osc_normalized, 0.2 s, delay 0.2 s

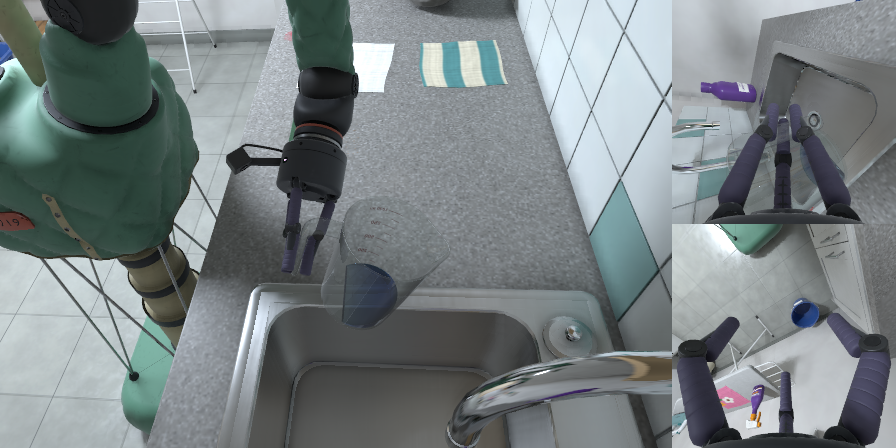R 494 40 280, 0 0 -100, 0 100 0, 102. L 314 466 152, 90 -13 -41, -37 -71 -60, 15. Camera 634 577 618, -63 -11 -77, -8 99 -8

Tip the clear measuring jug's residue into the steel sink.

[0.000, 0.000, 0.000, 0.000, 0.000, 0.000, -1.00, 0.160, -0.097, 0.069, -0.224, 0.002, 0.001, 1.00]
